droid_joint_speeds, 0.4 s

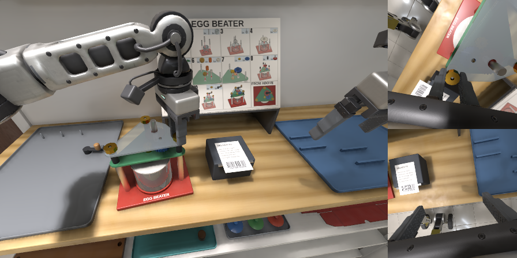R joints 109 78 -80 125 -82 95 38, 376 -300 227, 34 6 -94, 18 -98 0, 110. L joints 97 18 -81 93 -83 101 -165, 425 29 174, 0 0 -100, 88 48 0, 24. Torso joints 383. Base. Camera 127 -2 420, 80 -2 -60, -2 -100 0

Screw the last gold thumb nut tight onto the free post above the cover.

[0.00, 0.00, 0.00, 0.00, 0.00, 0.00, 0.00, 0.00, 0.01, 0.00, 0.00, 0.00, 0.00, 0.00, 0.00, 0.68, 0.000, 0.000, 0.000, 0.000]
